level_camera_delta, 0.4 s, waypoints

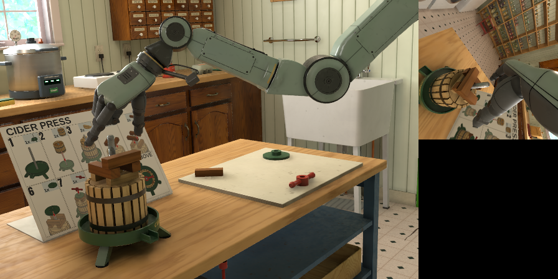R -225 227 1084, -32 89 34, -72 0 -69, 77, tips 19 -9 149, 19 121 149, 8 52 89, -13 49 80. Base. Camera 482, -1 23 97, 100 5 0

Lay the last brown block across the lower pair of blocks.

R545532633498525498499t500500500i500500501m500500500r500500500 B500500500
